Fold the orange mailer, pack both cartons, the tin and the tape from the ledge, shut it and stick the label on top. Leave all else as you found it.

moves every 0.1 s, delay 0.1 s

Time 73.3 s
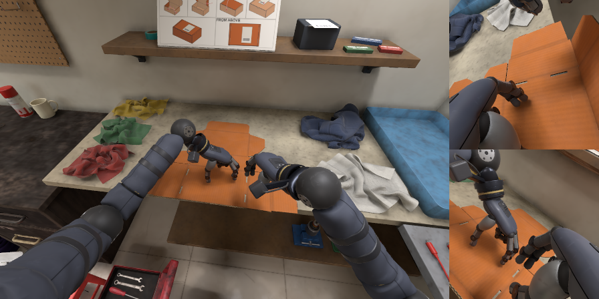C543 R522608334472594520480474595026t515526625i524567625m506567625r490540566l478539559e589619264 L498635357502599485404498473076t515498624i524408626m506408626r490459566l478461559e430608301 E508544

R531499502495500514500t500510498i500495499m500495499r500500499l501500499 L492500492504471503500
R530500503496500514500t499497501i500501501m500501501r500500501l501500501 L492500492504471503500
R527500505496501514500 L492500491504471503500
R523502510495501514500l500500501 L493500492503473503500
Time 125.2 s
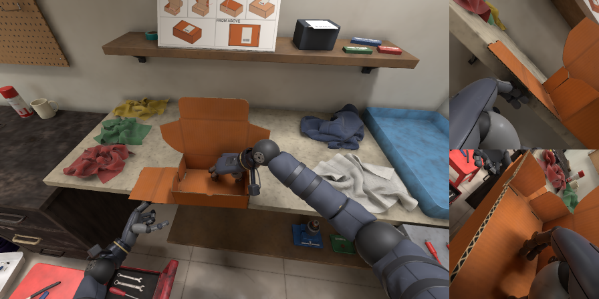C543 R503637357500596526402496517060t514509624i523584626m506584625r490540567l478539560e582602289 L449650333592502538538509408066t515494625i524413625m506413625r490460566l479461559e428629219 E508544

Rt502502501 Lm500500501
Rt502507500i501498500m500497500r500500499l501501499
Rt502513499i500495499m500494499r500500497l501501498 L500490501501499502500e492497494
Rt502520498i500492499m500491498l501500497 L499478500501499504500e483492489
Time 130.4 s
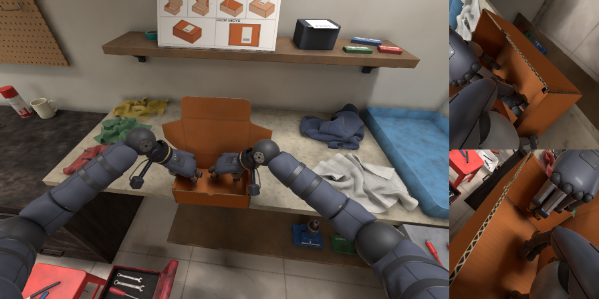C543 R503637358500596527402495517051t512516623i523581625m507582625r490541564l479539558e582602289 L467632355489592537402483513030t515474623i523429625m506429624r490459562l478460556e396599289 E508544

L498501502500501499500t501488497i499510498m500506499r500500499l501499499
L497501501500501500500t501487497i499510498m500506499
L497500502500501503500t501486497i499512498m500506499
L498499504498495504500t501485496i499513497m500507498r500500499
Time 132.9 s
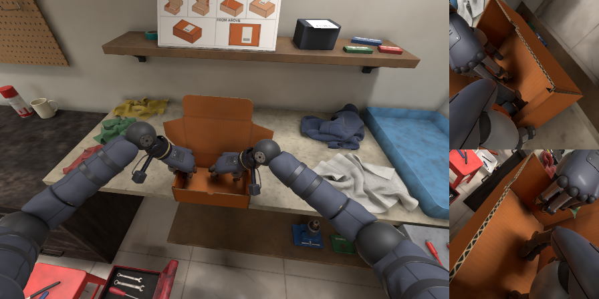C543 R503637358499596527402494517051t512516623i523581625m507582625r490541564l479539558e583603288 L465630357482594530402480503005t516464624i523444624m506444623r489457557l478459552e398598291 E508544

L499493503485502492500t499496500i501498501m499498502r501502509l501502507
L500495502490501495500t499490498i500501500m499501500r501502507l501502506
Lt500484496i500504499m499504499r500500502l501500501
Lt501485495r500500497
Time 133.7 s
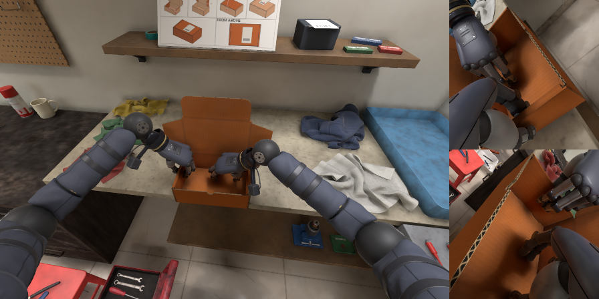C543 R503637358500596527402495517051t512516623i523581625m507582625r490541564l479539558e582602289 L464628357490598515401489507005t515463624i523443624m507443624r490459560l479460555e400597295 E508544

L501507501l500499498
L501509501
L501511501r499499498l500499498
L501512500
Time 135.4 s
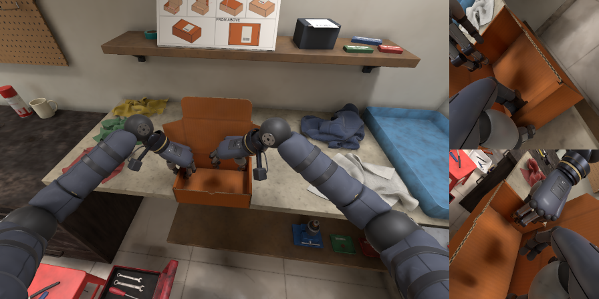C543 R506614354500596527403494523058t515510624i524584625m507584625r490541565l479539559e586596291 L465630356491598515401489507005t516462624i524442625m507442625r490457556l478458551e400597294 E508544

R541485485502530509500 L502501503500501500500
R542491485502531509500t500499500 L503500505
R540493486502531509500 L503501507500502500500
R540493486502531509500 L503501506
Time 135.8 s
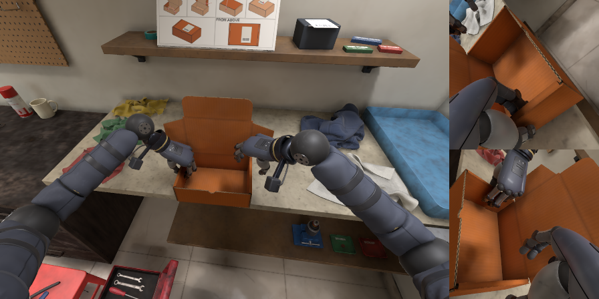C543 R523608348500595530425481563061t515509624i524585625m507585625r490541566l479539559e599600280 L465630358491598515401490509004t516462624i524442624m506442624r490457556l478458551e401597295 E508544

R540493486502530509500 L502500503
R540494485502530509500
R540494486501530508500
R538494487501529507500
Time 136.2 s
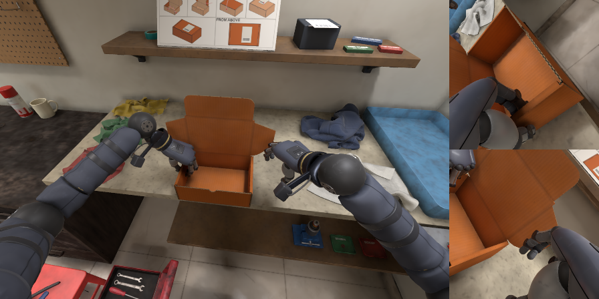C543 R543604341501594533470469590062t515508624i524585625m507585625r490541566l479539559e608607264 L466630359491598515401490510004t516462624i524442624m506442624r490457556l478458551e402597296 E508544

R533494489501526507500
R529495490501522506500
R524497492501518505500e502502492
R518498494500515504500e501501495
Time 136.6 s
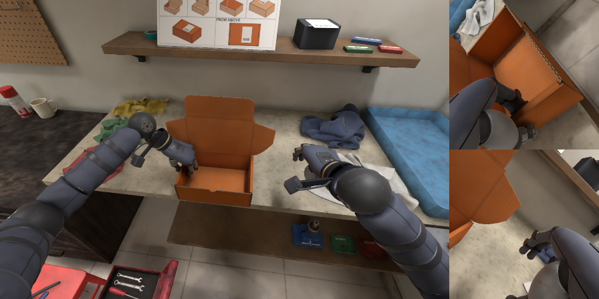C543 R555601336503594534502466594062t515508624i524585625m507585625r490541566l479539559e609609259 L466630359491598515401490510004t516462624i524442624m506442624r490457556l478458551e402597296 E508544

R510499497e499501499
R503500499500502500500e499501500
Re500500501
hold
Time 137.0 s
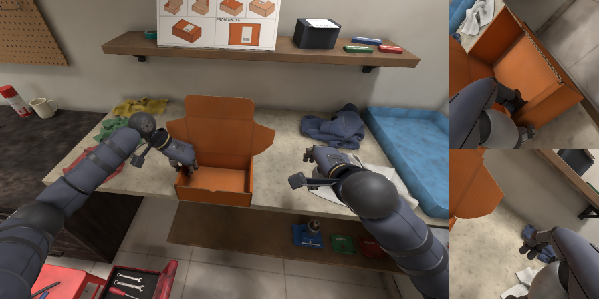C543 R559601335504594534513466593062t515508624i524585625m507585625r490541566l479539559e609609257 L466630359491598515401490510004t516462624i524442624m506442624r490457556l478458551e402597296 E508544

hold
hold
L499500500
L499500499
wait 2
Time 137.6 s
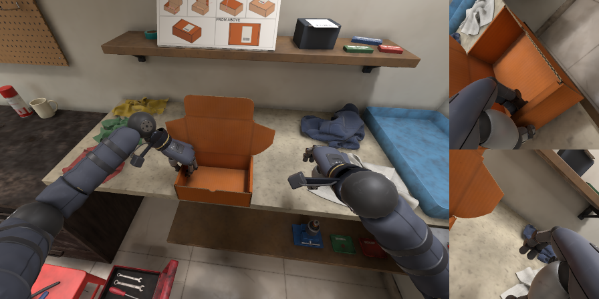C543 R559601335504594534512466593062t515508624i524585625m507585625r490541566l479539559e609609258 L466630359491598515401490510004t516462624i524442624m506442624r490457556l478458551e402597296 E508544

hold
Li498509496 B503500500
B514500500
B529500500
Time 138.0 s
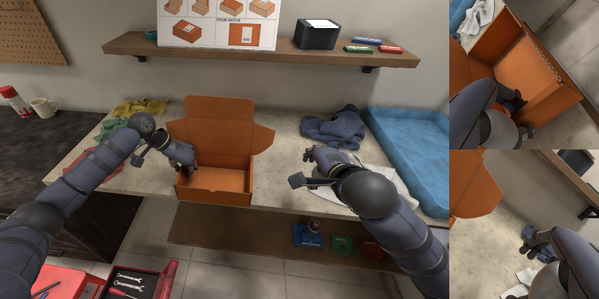C543 R559601335504594534512465593062t515508624i524585625m507585625r490541566l479539559e609609258 L466629359491598515401490510004t516462624i524442624m506442624r490457556l478458551e402597296 E508544

B542500498
B551500497
B556499497
B556499497
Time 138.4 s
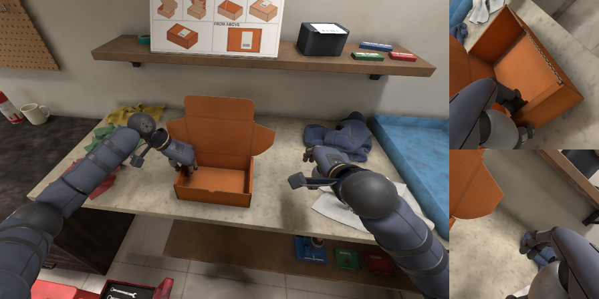C543 R559601335504594534512466593062t515508624i524585625m507585625r490541566l479539559e609609254 L466630359491598515401490510004t515462624i523442624m506442624r490457556l478458551e402597292 E508544

B552500500
B544500501
B532500500
B518500499
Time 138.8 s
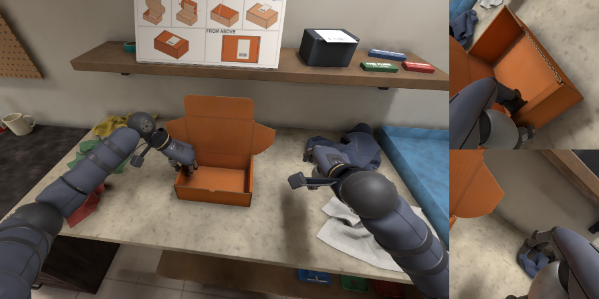C544 R559601335504594534512466593062t515508624i524585625m507585625r490541566l479539559e609609256 L466630359491599515401490510004t515462624i523442624m506442624r490457556l478458551e402597295 E508544

hold
hold
hold
hold
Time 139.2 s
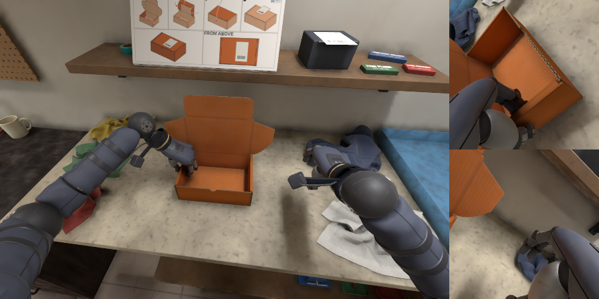C543 R559601335504594534512466593062t515508624i524585625m507585625r490541566l479539559e609609258 L466630359491598515401490510004t516461624i523442624m506442624r490457556l478458551e402597296 E508544

hold
hold
hold
Lt503484494i498508498m500507497
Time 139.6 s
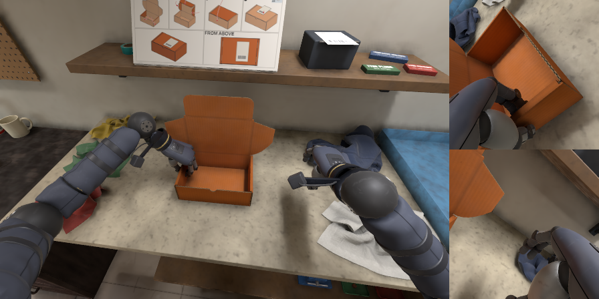C543 R559601335504594534512466593062t515508624i524585625m507585625r490541566l479539559e609609257 L466630359491598515401490510004t516461624i523442624m506442624r490457556l478458551e402597296 E508544

Lt501494498i499503499m500503499
Lt500501500i500499500m500499500
Lt500502500i501498500m500498500
Lt500503500i501497500m500497500
Lt500503500i500496500m500496500
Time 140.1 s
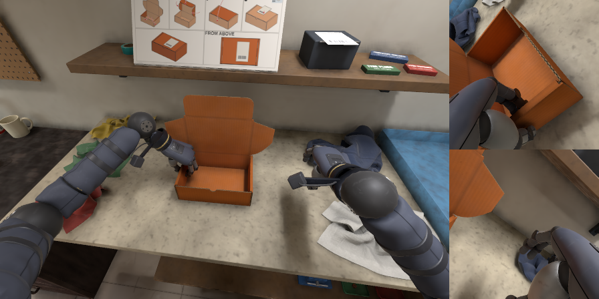C543 R559601335504594534512466593062t515508624i524585625m507585625r490541566l479539559e609609258 L466630359491598515401490510010t515464624i524439625m506440624r490457556l478458551e402597296 E508544

Lt500513500i500488500m500488500r500500503l500501501
Li500490501m500491501r500502506l501502505
L501500500i500495501r500504505l500502504
Li500499500r500502506l501502505
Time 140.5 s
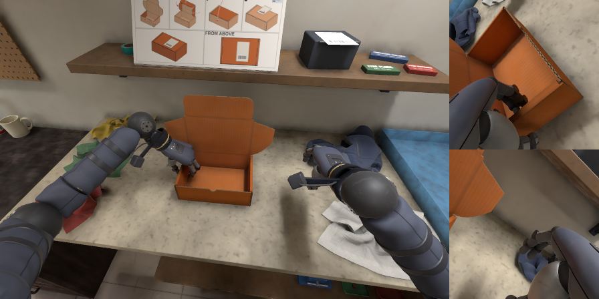C543 R559601335504594534512466593062t515508624i524585625m507585625r490541566l479539559e609609258 L466629359491598515401490510032t515476624i524429625m506429625r490459560l478460554e402597296 E508544

L500501500m500499500r500499505l501501504
Lr500499506l501500504
L500501500r500500505l500500502
L499495500496501500500r500500505l500500501
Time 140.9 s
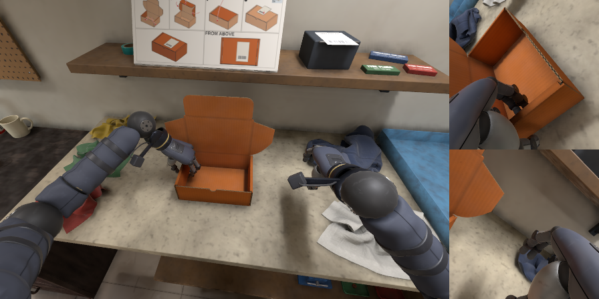C543 R559601335504594534512466593062t515508624i524585625m507585625r490541566l479539559e609609258 L466629359491598515401490510033t515477624i524429625m506429625r490459564l479461559e402597296 E508544

L499487500493501499500r500500505
L499479501493501498500r500500502
L497474500494501499500r500500499
L496475499496501499500r500500498
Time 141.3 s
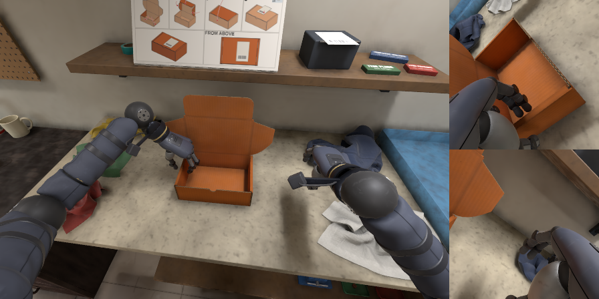C543 R559601335504594534512466593062t515508624i524585625m507585625r490541566l479539559e609609257 L465622359493600507401492512034t515477624i524429625m506429625r490459569l479461559e403595299 E508544

L495479500r500500498
L491489502
L489498502
L492505501
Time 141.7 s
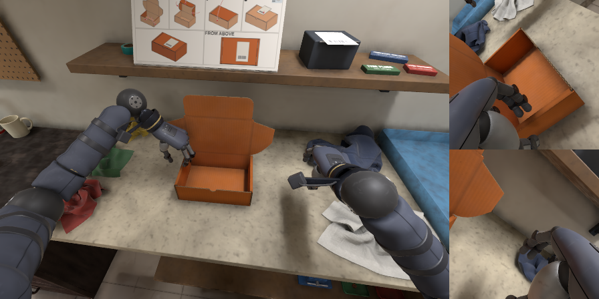C543 R559601335504594534512466593062t515508624i524585625m507585625r490541566l479539559e609609258 L462615359494600505401493513034t515477624i524429625m506429625r490459567l479461559e403591301 E508544

L497508500
L500510500
L500510500
L499510500i500499501
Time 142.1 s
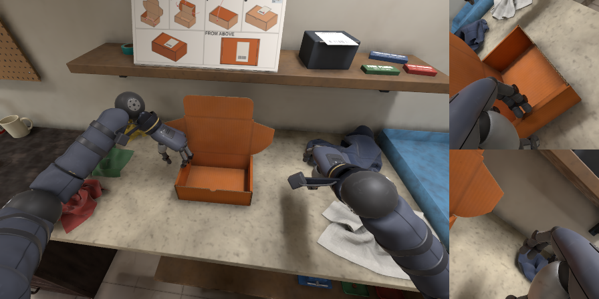C543 R559601335504594534512466593062t515508624i524585625m507585625r490541566l479539559e609609258 L461617360495600505401494513032t515477624i524430624m506430624r490459567l479461559e402592300 E508544

hold
L498502501i500497502m500497502
L498495500m500496502
L500495500i500497501
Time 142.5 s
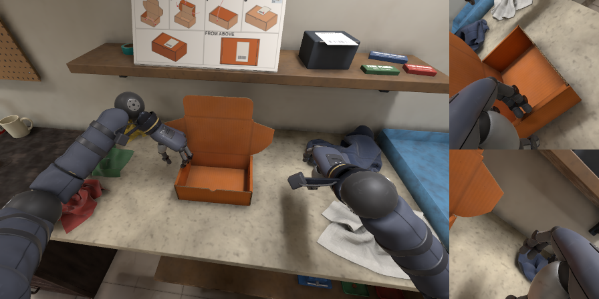C543 R559601335504594534512466593062t515508624i524585625m507585625r490541566l479539559e609609258 L461617359495600504401494513033t515477624i523429626m506429625r490459567l479461559e402592300 E508544

L501496500500500501500i500499500m500499500
Li500501499m500501499
hold
Lm500501500
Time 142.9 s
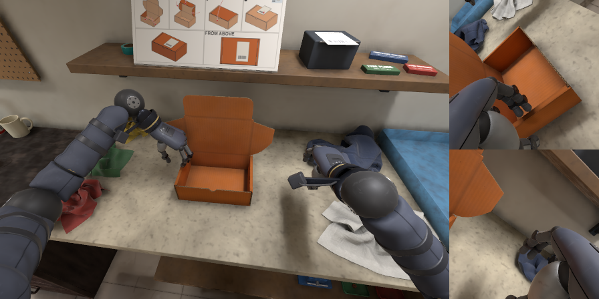C543 R559601335504594534512466593062t515508624i524585625m507585625r490541566l479539559e609609258 L461616359494600504401493513034t515477624i523429625m506428625r490459567l479461559e402591301 E508544

hold
hold
L501500500
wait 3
R500498500 L500498500
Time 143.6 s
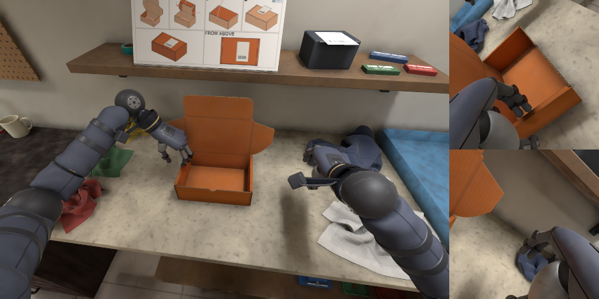C543 R559601335504594534512466593062t515508624i524585625m507585625r490541566l479539559e609609257 L461616359494600504401493513034t515477624i523429625m506429625r490459567l479461559e402591301 E508544

R500492500e500492500 L500492500e499492500
R500484500e500484499 L500484500e499483500
R500477499e500479501 L500477500e500478500
R500474499e499478504 L500474499e500478501
